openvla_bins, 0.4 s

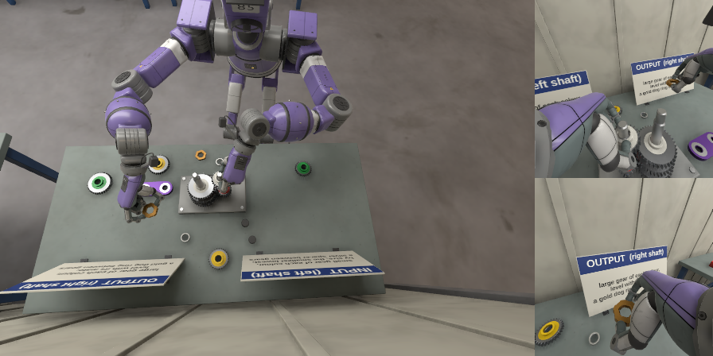R -346 102 755, 32 61 73, -64 70 -31, 24, tips 18 20 107, 17 72 108, 6 45 63, -10 43 56. L -151 2 809, -53 30 79, 0 -94 35, 17, tips 18 -24 107, 17 -67 108, 7 -45 63, -10 -43 56. Base. Camera 944, 6 -35 -93

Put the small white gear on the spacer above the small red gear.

128 128 128 128 128 128 23 128 128 128 128 128 128 128 128 128 128 128 128 128 130 134 128 128 128 5 128 128 128 128 128 128 128 128 128 128 128 128 128 128 128
